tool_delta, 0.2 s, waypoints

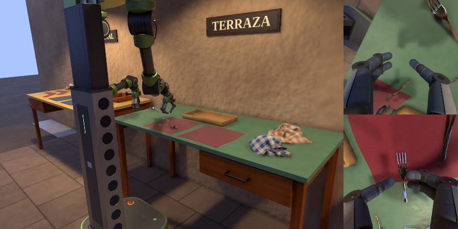R -44 497 1866, 0 100 0, -74 0 -68, 22, tips 0 -20 129, 12 19 130, -12 19 131. L -293 463 1940, 0 100 0, 20 0 98, 37, tips 0 28 145, 12 -26 147, -12 -26 147. Base. Camera 1355, -1 26 96, 100 4 0

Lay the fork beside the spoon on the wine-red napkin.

R439506521501500499501t500500500i500500500m500500500 L528490500500500494499t500500500i500500500m500500500 B500499500
